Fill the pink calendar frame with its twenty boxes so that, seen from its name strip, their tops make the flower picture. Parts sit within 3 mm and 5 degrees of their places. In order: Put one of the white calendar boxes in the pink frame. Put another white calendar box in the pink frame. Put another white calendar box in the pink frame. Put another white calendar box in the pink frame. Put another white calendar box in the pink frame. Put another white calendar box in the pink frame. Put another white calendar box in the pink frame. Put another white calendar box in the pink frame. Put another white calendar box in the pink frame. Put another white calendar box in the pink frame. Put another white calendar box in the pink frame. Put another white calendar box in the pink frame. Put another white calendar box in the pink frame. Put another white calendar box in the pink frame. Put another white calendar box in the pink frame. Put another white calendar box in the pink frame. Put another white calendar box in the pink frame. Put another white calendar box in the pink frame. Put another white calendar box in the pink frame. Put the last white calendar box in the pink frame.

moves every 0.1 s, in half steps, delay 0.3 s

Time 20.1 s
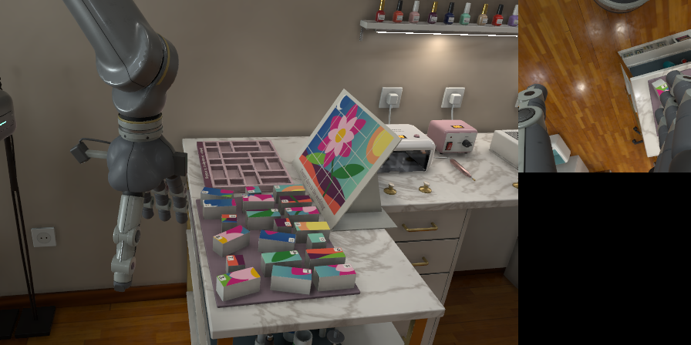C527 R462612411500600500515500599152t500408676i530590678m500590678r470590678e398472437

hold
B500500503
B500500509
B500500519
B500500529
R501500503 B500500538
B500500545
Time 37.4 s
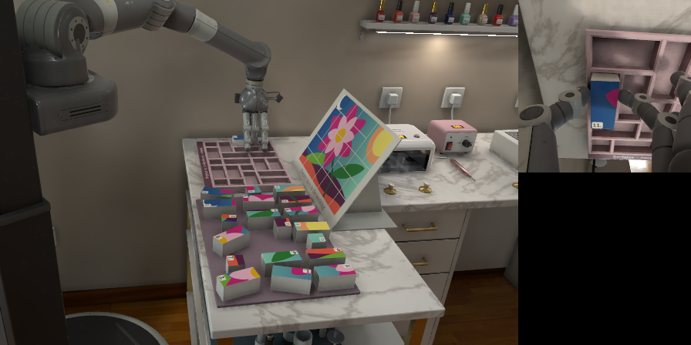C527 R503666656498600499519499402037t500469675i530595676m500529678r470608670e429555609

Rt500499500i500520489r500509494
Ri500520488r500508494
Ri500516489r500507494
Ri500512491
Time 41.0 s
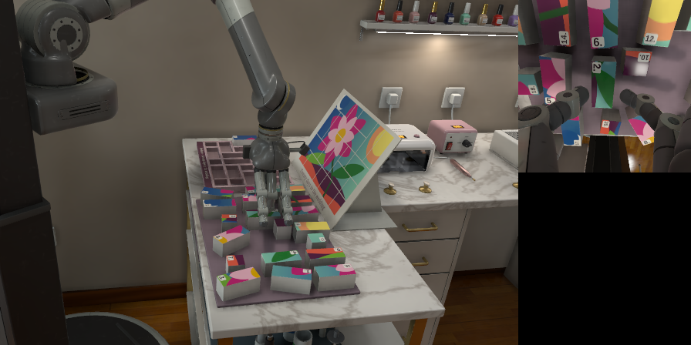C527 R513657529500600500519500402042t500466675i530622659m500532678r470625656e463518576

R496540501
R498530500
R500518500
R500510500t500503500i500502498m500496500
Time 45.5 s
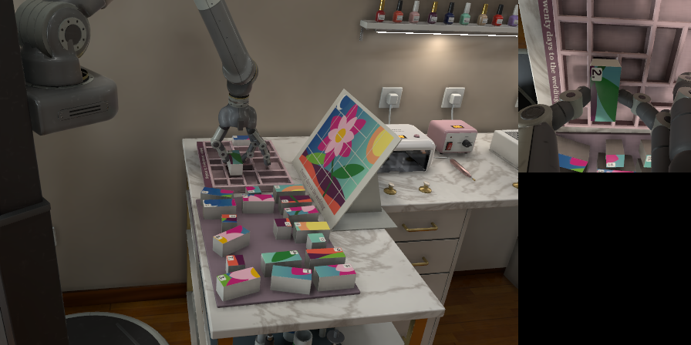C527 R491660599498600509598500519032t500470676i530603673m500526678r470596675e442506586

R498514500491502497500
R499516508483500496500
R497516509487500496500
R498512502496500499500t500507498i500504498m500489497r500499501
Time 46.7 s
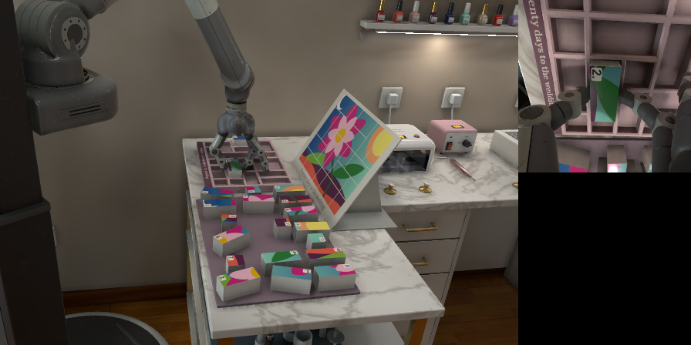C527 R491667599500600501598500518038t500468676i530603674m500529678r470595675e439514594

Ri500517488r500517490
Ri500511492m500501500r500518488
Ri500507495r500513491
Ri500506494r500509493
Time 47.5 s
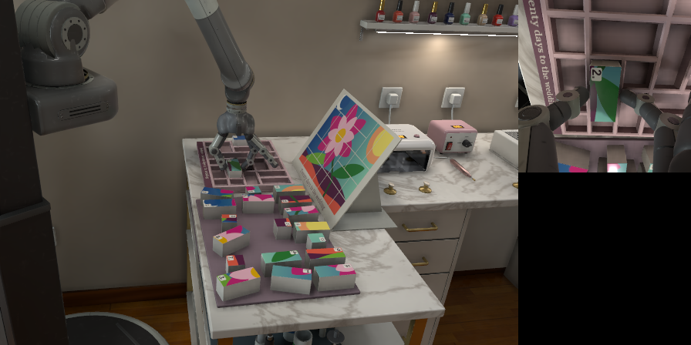C527 R491667599500600501598500518042t500466676i530618663m500532678r470623658e438514593

R510452472
R522468448498498500500
R529484423498496500500e532484469
R539494399498496502500e550488456
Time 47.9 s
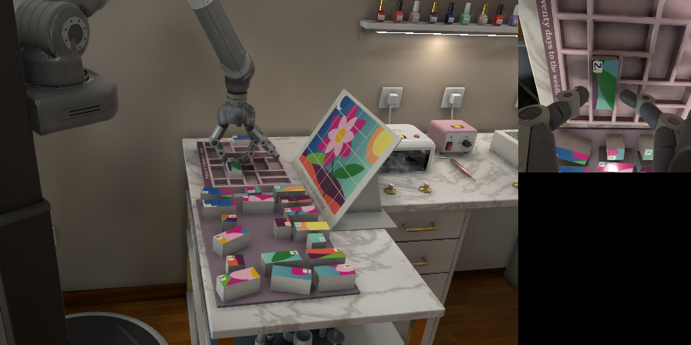C527 R491657597500600501598499518042t500466676i530623659m500532678r470625657e435505590

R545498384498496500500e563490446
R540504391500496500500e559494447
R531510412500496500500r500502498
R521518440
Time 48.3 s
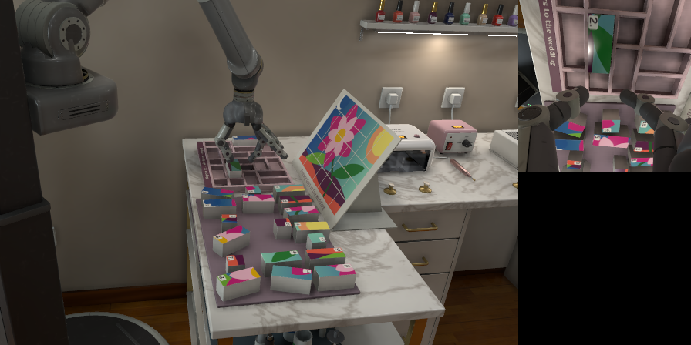C527 R499653579500600500598500521042t500466676i530625657m500532678r470623658e446502580

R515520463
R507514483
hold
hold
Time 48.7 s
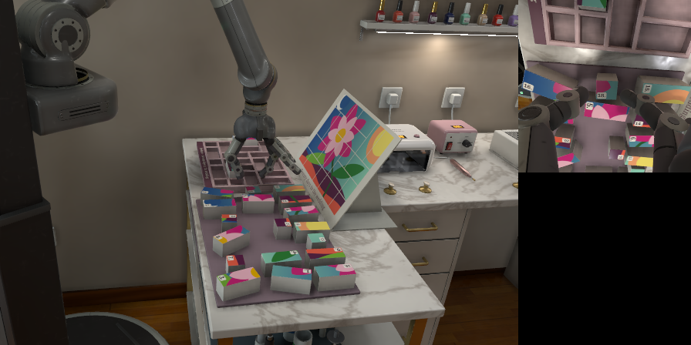C527 R505656562500600500597500523042t500466676i530625657m500532678r470623659e455503572

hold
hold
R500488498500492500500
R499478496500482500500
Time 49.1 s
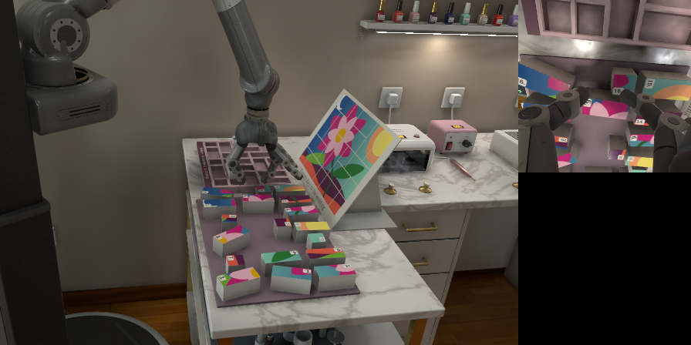C527 R505657560500600500597500523042t500466676i530625657m500532678r470623659e456504572

R501480492500466500500
R502488486500452500500
R503494481500438500500
R503498479498428500500
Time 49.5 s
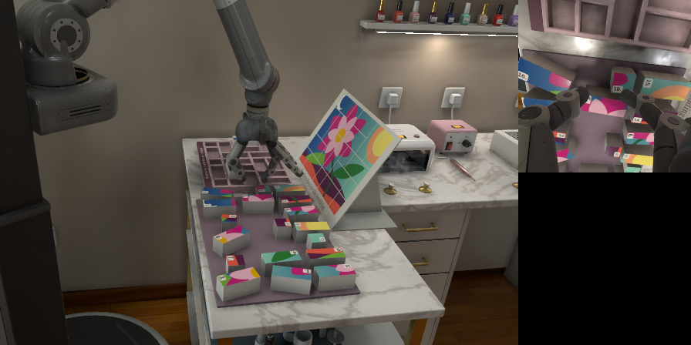C527 R505654559500600500593500538042t500466676i530625657m500532678r470623659e455500570

R503498477498424500500
R501500478500424500500
R503500477500424500500
R503500479500426500500e516494461
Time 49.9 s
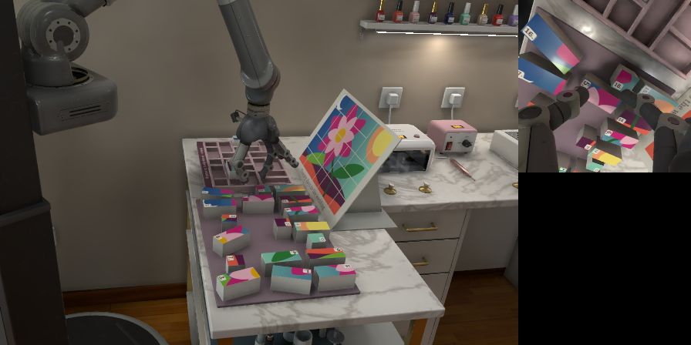C527 R506653556500600500567500575042t500466676i530625657m500532678r470623659e459497560

R502504484500434500500e515498467
R502508486500446500500e516502471
R502516488500464500500
R499520492500478500500
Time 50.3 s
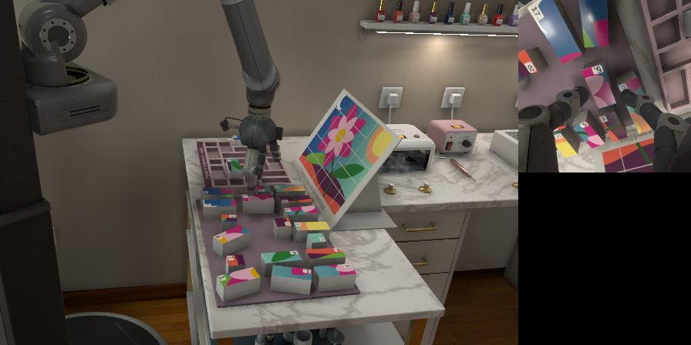C527 R506653551500600500515500599042t500466676i530625657m500532678r470623659e463496551

R500514498
R500504500500498500500
hold
hold
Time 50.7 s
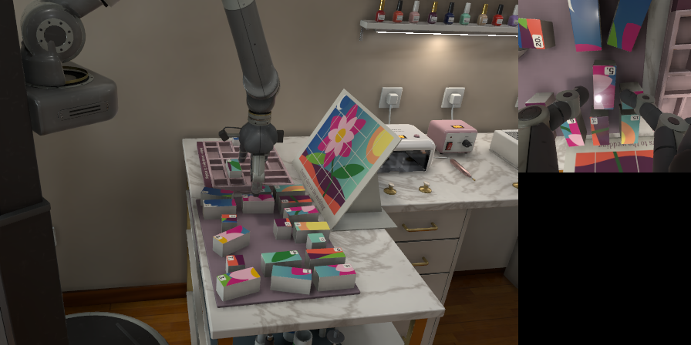C527 R506657549500600500489500599042t500466676i530625657m500532678r470623659e466498548

R500518500
R500534498
R500536498
R502528500
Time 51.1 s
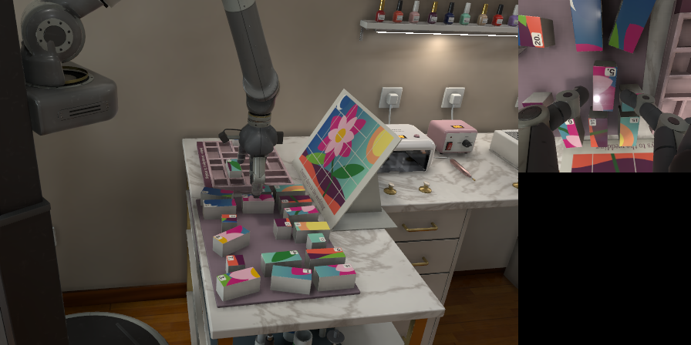C527 R507657549500600500489500599042t500466676i530625657m500532678r470623659e467499548

R500518500
R500510500t500504500m500496500r500502498
hold
R500502500t500504500m500495500
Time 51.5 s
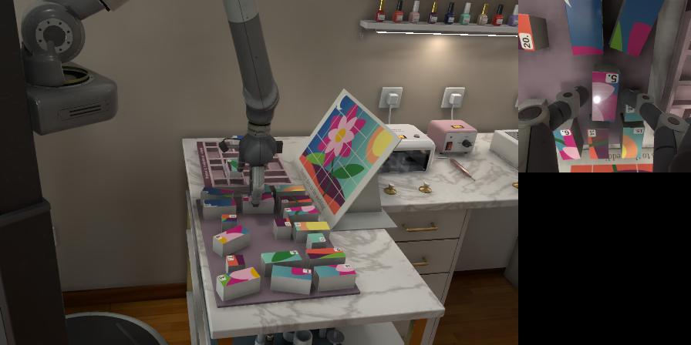C527 R507665549500600500489500599042t500466676i530625657m500532678r470623659e471504548

Rt500501500m500499500
Rt500503499i500497503m500494498r500501499
Rt500507498i500493506m500488496r500497503
Rt500509498i500493506m500486496r500493506
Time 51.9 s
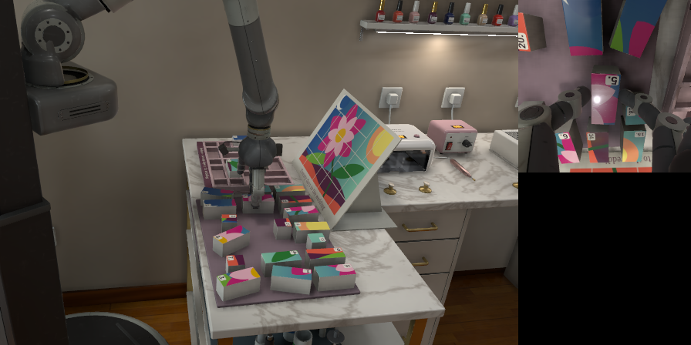C527 R507666549500600500489500599036t500469676i530625657m500529678r470622659e471504547

Ri500492506r500491507
R500496500t500509498i500492506m500487497r500491507
R500482500i500492506r500493505
R500464500i500492505r500495503
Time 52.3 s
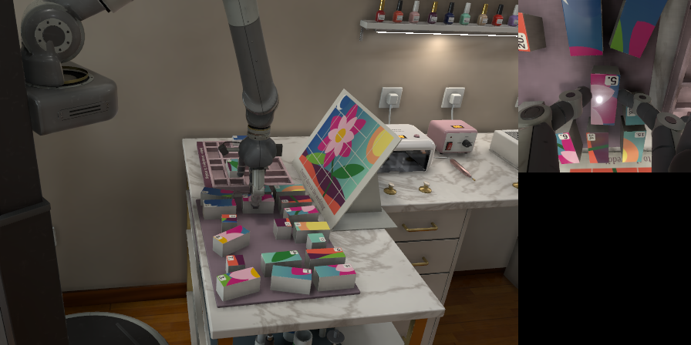C527 R507666549500600500489500599033t500471675i530618663m500527677r470616664e471504547

R500446500i500492505
R500440502i500492505r500496502
R498452512i500492505r500494503
R496468529i500492505r500493504
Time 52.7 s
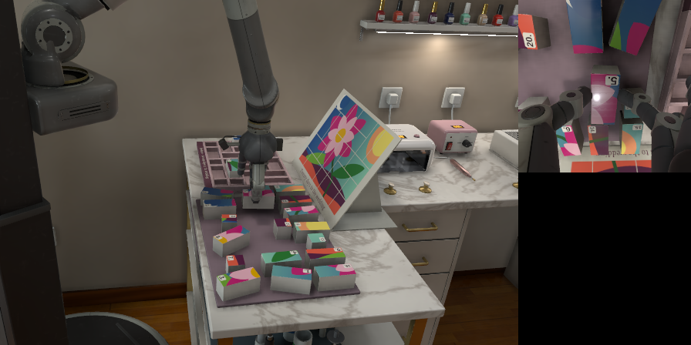C527 R507658549500600500489500599033t500471675i530608669m500527678r470608670e467498547

R496482553i500494503r500493504
R494492580500498500500r500494503
R491498602500496500500e472512569
R489500617i500498501
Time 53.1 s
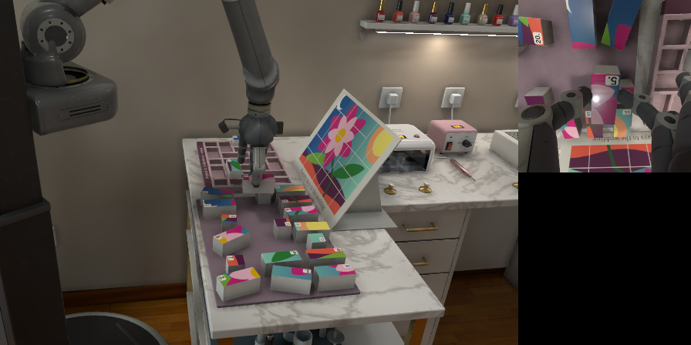C527 R506650555500600500489500599033t500471675i530599675m500527678r470601674e461493551

R487502625500498500500i500498501r500497501
R487502625500496500500
R489502625500496500500
R489500625
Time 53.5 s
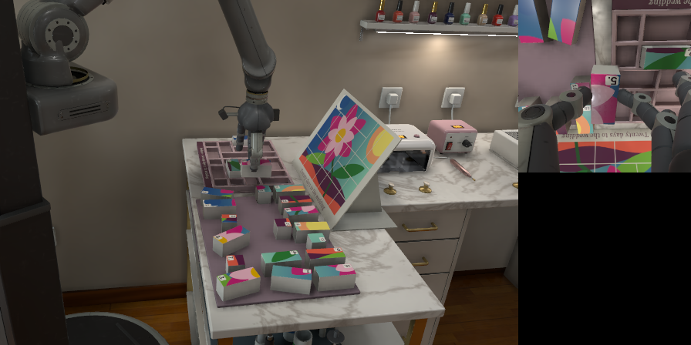C527 R504650580500600500487500599033t500471675i530596676m500527678r470597676e454497566

R489500625502496500500
R489502625502496500500
R489502625e470544557
R488502623502498500500e470548555
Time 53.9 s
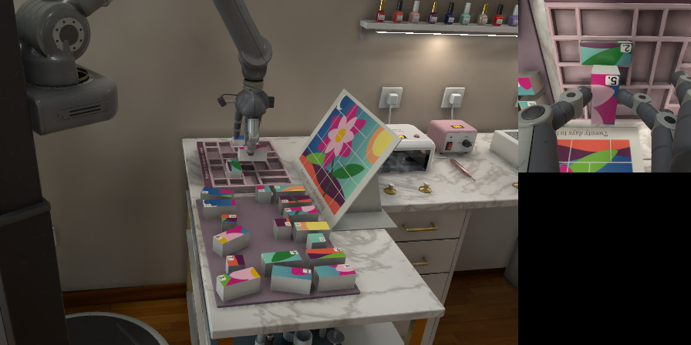C527 R501651608500600500484500599033t500471675i530596676m500527678r470595676e447503580

R490504609502496500500e478548544
R493508586e485542533
R497512559e495536523
R497518537500498500500e504532514
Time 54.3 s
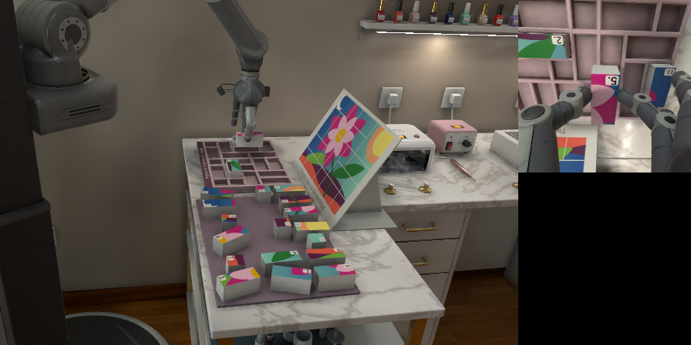C527 R499651634500600500482500598033t500471675i530596676m500527678r470595676e441514592

R501528518499498508500e523540505
R507534503498500516500e538550498
R508524499500500512500
hold
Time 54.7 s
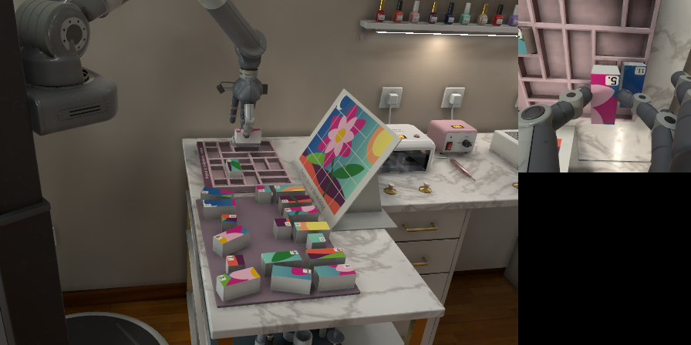C527 R498656644497600499481501598033t500471675i530596676m500527678r470595676e442523596

hold
hold
hold
hold
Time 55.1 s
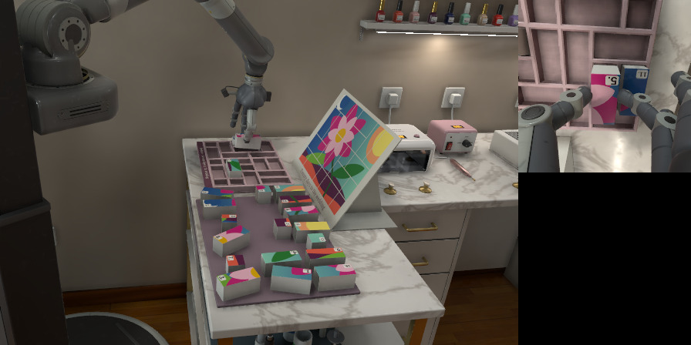C527 R498659644492600498481500598033t500471675i530596676m500527678r470595676e446527595

hold
R500508498
R500516498502500500500
R500514500
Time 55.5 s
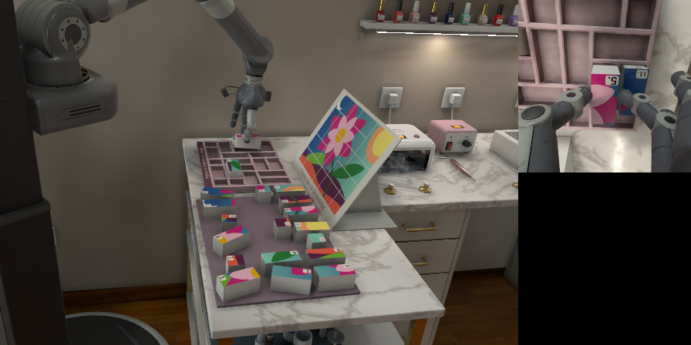C527 R499659644492600498481500598033t500471675i530596676m500527678r470595676e446527595

R502508500500500498500
R498504498502500490500
R493504497504500483500t500507498i500499500m500490497
R491500497502500488500t500502499m500496499
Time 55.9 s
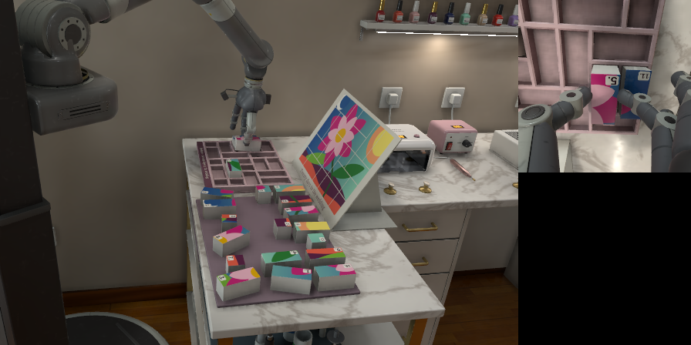C527 R499662643492600499481500598033t500471675i530596676m500527678r470595676e447529595

Rt500499500i500501500m500501500
Rt500498500i500501500m500502500
Rt500497500m500503500
Rt500497500
